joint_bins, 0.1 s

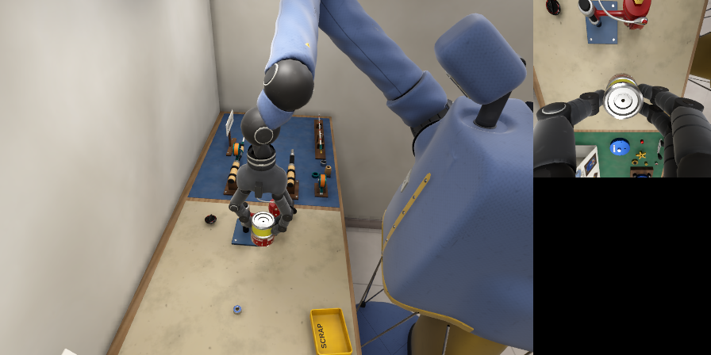R joints 131 4 -98 116 -66 34 19, 491 186 211, -1 -1 -100, -99 -14 1, 44, tips 0 -34 176, 15 32 178, -15 32 178. Torso joints 513. Camera 326 718 781, 22 -76 -61, -96 -28 0

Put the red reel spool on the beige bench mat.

122 125 125 130 130 120 130 49 128 128 128 128 128 128 128 128 128 128
